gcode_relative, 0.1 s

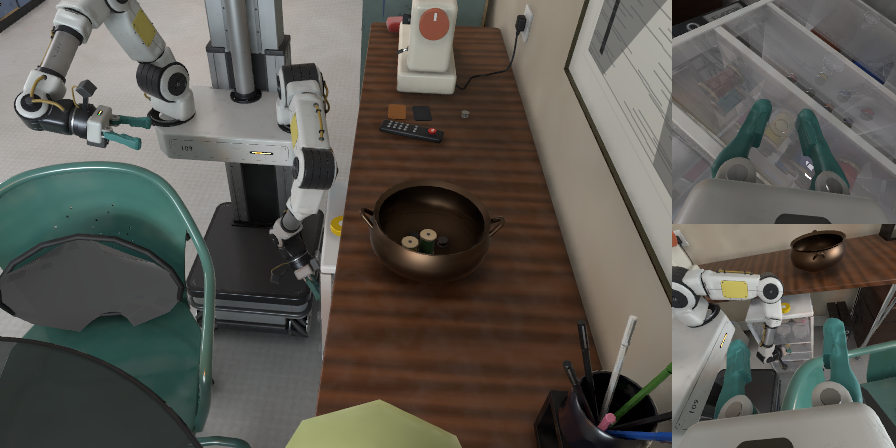R 417 -87 954, -12 96 -27, 99 15 8, 72. L 308 246 386, 41 53 -75, -86 -4 -50, 24. Camera 1300 397 1545, -74 -8 -67, -10 99 0

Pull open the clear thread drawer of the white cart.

T2 G91 G1 X0.6 Y-8.1 Z0.0 A0.0 B0.0 C0.0 S0.0
